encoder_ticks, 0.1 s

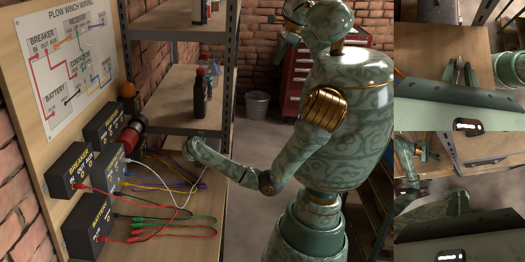R joints 131 36 -66 136 -98 118 -133, 264 -105 418, 32 12 -94, 35 -94 0, 6. L joints 23 1 2 94 92 -133 -28, 461 126 16, 2 -64 -77, -100 -3 0, 24. Torso joints 355. Base. Camera 64 1118 794, 35 -79 -50, -92 -40 0
3540,2459,1291,3590,930,3389,532,6,2306,2065,2067,3112,3090,536,1732,24,355,0,0,2048

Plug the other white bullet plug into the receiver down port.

3540,2459,1291,3590,929,3389,532,8,2306,2065,2066,3112,3087,537,1731,24,355,0,0,2048
